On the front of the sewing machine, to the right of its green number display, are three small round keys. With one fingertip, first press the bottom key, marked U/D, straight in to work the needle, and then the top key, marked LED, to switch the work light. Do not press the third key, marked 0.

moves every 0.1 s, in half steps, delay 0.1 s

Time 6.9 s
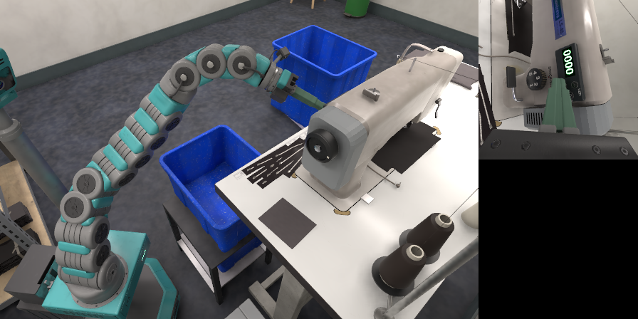C548 R553619405587543477523422442000e444625411

R504498489
hold
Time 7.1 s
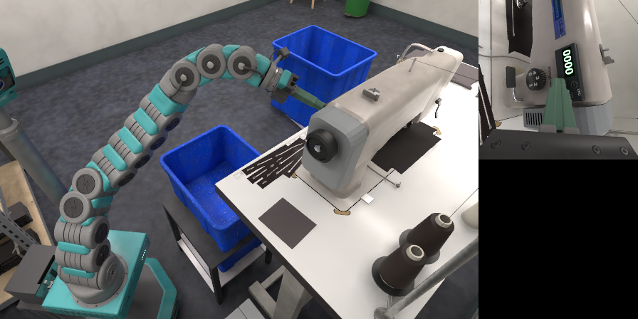C548 R553619405588543477523422442000e444624410

R504498491
hold
hold
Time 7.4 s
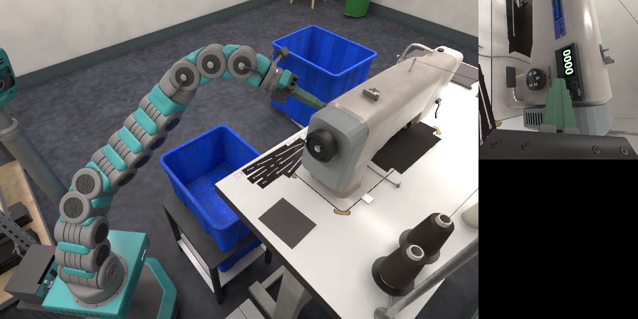C548 R553619405587543477523422441000e444624410

R498498498
R491496506
R487492512
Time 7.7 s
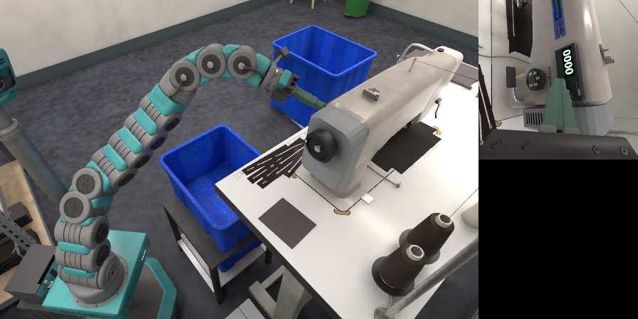C548 R553619405587543477523422441000e444624410

R487486514498500500500
R490478508
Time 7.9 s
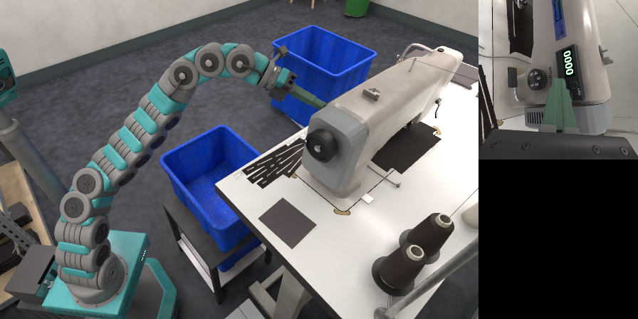C548 R552618406588543477523422442000e443624411

R496474501
R501480494
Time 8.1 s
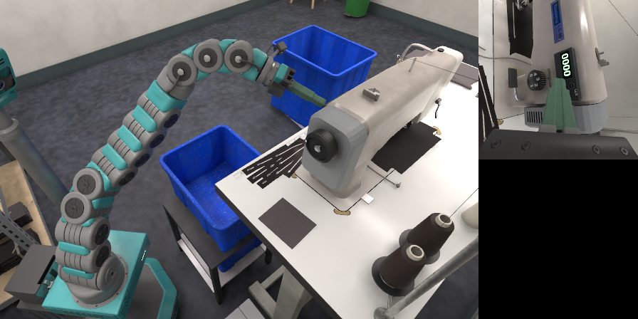C548 R552616407587542477523422442000e443623411

R505488487
R507492487
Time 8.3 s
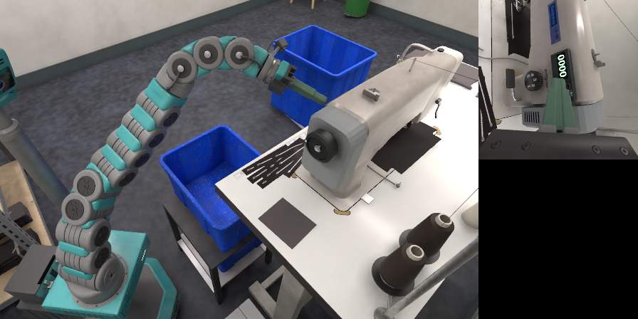C548 R552614406587543476523422442000e443620409

R507496487
R507498487
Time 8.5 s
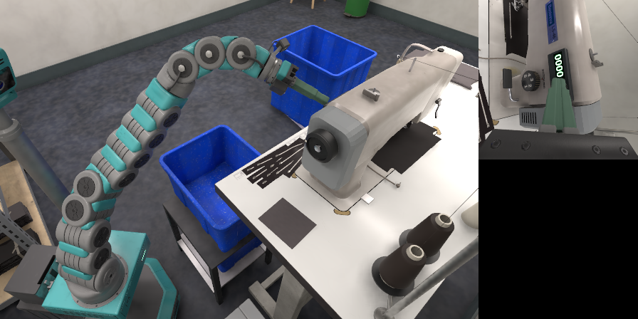C548 R553614405587542476522422442000e444619408

R506498489
R504498489
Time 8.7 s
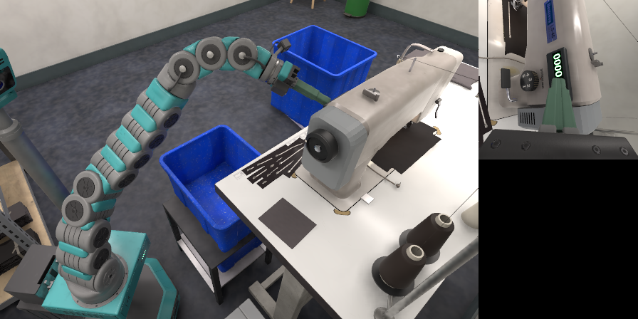C548 R553614405587543477523422442000e444619407

hold
hold
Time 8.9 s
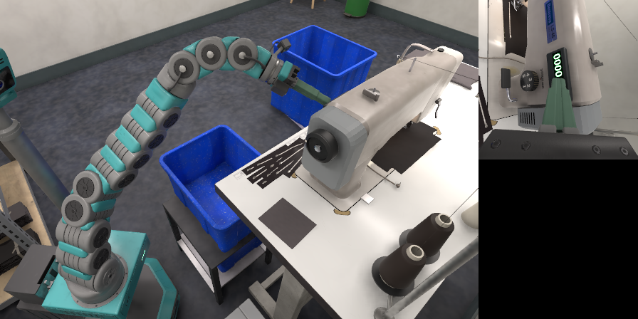C548 R553614405587543477523422442000e444618406

R495498503
R485498515500500498540
R465494530500500500540
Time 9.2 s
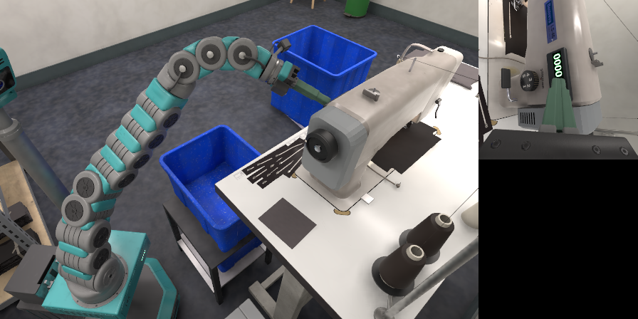C548 R553614405587543477523422442000e444618407

R449488539500500500540
R436480542500500498540
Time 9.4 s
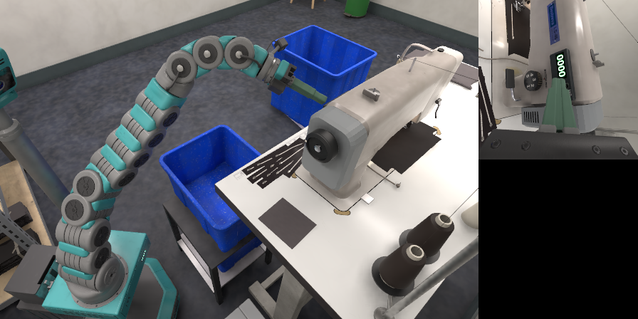C548 R550614408587543477523422442000e442619410

R428476542500502500540
R431476539500502500540
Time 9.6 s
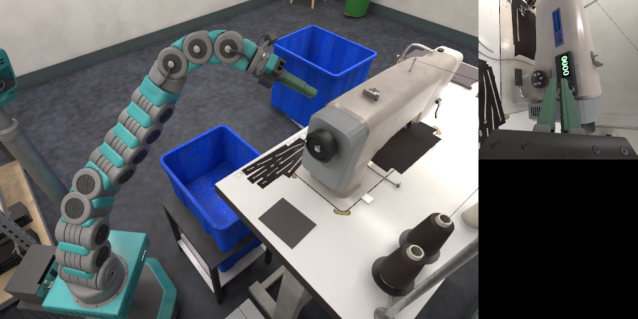C548 R544612412588542477523422442010e437621415

R441478529500502500540
R456484524500500500540
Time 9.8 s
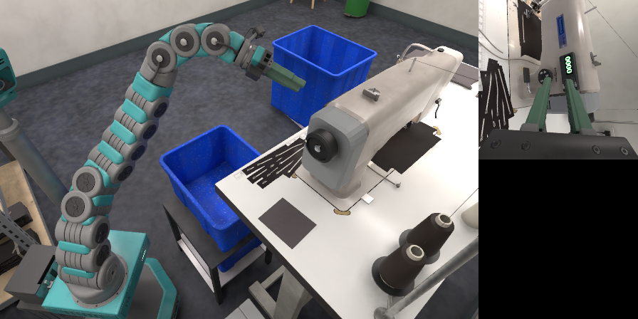C548 R536609417588542477522422442028e433621420

R471490514500500502540
R485496505500502502534
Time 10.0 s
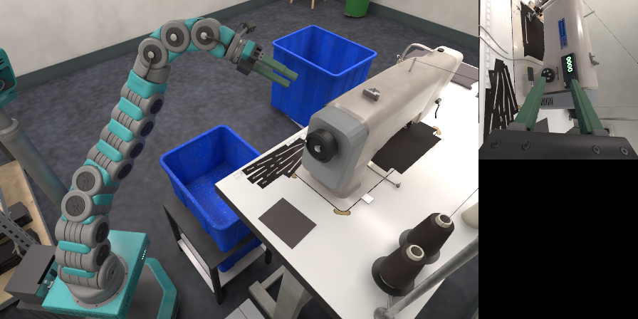C548 R531608420588542477522422442046e429621422

hold
hold
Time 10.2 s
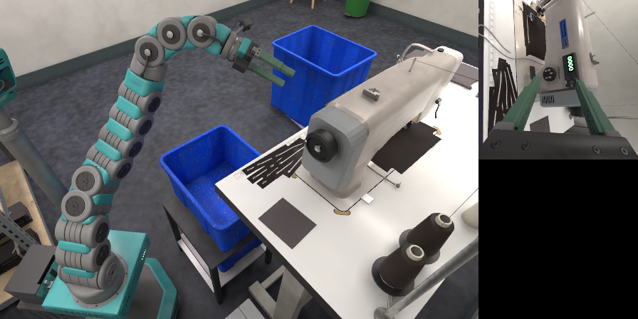C548 R529607421587543476523422442064e428620423

R498496498
hold
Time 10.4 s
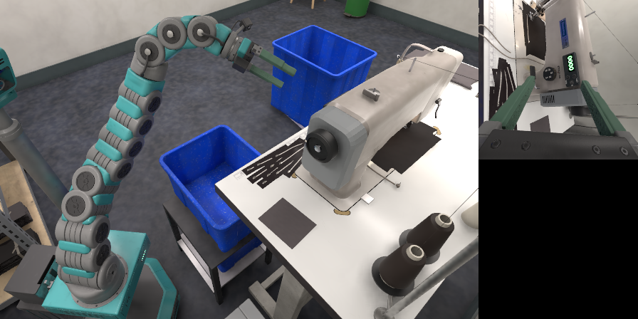C548 R529607421587543476523422442080e428620423

hold
hold
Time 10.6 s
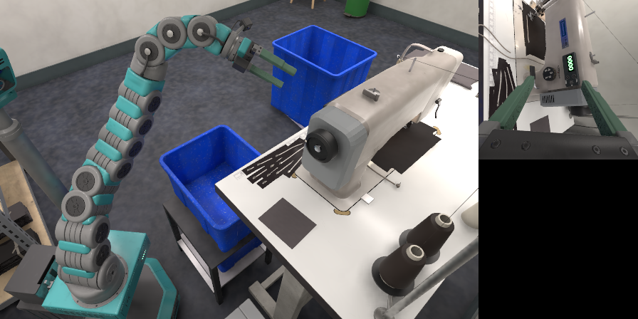C548 R529607421587543476523422442080e428620423

hold
hold
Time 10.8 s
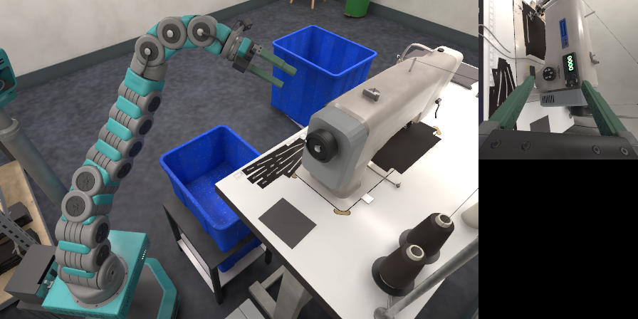C548 R529607421587543476523422442080e428620423

hold
hold
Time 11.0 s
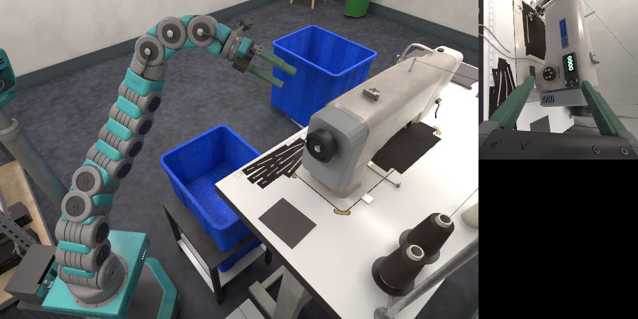C548 R529607421587543476523422442080e428620423

hold
hold
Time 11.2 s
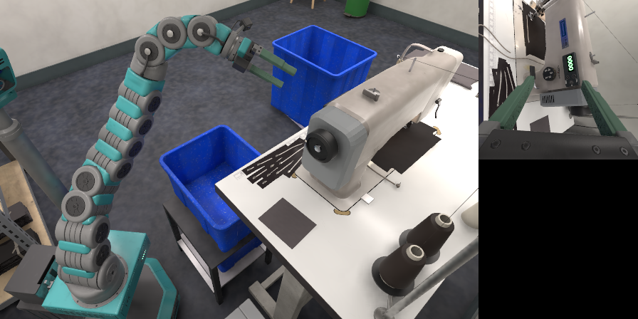C548 R529607421587543476523422442080e428620423

hold
hold
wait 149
done
